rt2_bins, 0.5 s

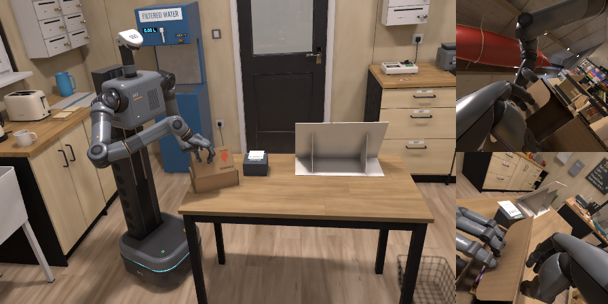R 546 -95 965, 1 -1 -100, 81 59 0, 24, tips 18 27 124, 25 67 124, 6 67 125, -14 67 121. L 476 -25 914, 65 -57 -50, -37 33 -87, 76, tips 17 0 124, 28 -93 125, 6 -92 124, -17 -94 121. Base. Camera 1503 -1241 1725, -52 73 -44, 83 54 -8

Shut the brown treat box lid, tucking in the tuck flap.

0 123 132 125 128 128 128 189 128 128 128 128 128 128 128 128 128 128 128 128 127 129 126 125 124 128 106 128 118 128 127 137 128 128 137 128 129 136 128 128 128 128
